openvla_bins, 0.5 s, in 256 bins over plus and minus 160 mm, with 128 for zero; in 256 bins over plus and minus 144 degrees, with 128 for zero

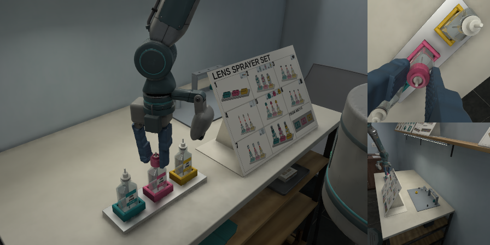R -52 89 712, 1 88 47, 95 14 -28, 27. Base. Camera 532, -1 -88 -48

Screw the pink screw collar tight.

124 131 124 128 155 143 52 128 128 128
